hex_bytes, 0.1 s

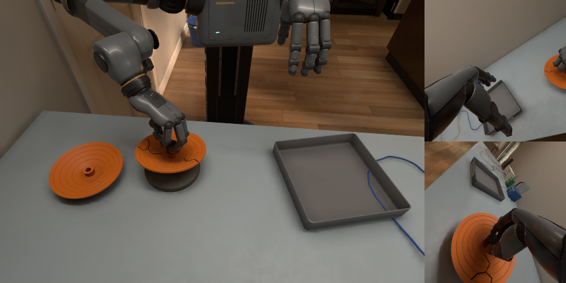R -100 436 404, -2 98 -20, 88 -8 -46, 21, tips 17 28 123, 25 67 125, 6 63 124, -13 41 58. L 157 241 472, 0 100 0, -9 0 100, 96, tips 17 13 122, 29 -106 123, 6 -107 125, -18 -107 121. Base. Camera 517, 0 73 69, 100 0 0

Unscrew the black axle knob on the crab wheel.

8028107FF7FB7F75C7EE5800800800800800800800800800800800800800800800800800800000800800800800800800800800800800800800800800800
